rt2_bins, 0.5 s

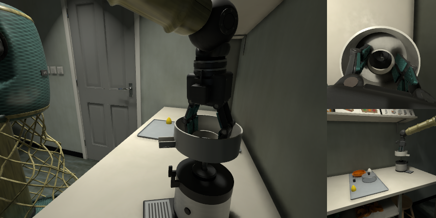R 792 -607 1082, 12 9 -99, 60 -80 0, 68. Base. Camera 611 -895 1233, 24 94 -26, 97 -24 2

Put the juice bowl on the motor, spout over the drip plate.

0 128 122 123 129 128 135 142 128 128 128
